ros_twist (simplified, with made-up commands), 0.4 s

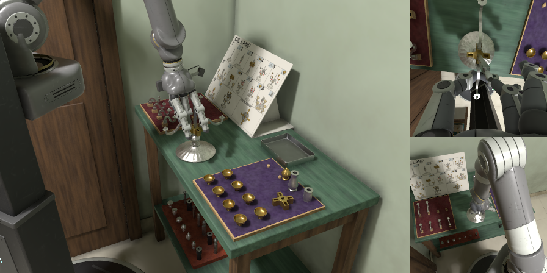R 407 -231 141, 5 -12 -99, -57 -82 7, 0, tips 0 -13 176, 30 95 176, 0 10 178, -30 95 176. Base. Camera -516 -772 712, 77 38 -51, 44 -90 -1

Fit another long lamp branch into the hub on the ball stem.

twist: {linear: {x: 0.000, y: 0.000, z: -0.003}, angular: {x: 0.00, y: 0.00, z: 0.00}}
gripper: {position: 0.000}
thumb: {thumb_x: 0.000, thumb_y: 0.000, thumb_z: 0.000}
index: {index_x: 0.000, index_y: 0.000, index_z: 0.000}
middle: {middle_x: 0.000, middle_y: 0.000, middle_z: 0.000}
ring: {ring_x: 0.000, ring_y: 0.000, ring_z: 0.000}
cmd_vel: {linear: {x: 0.000, y: 0.000}, angular: {z: 0.000}}
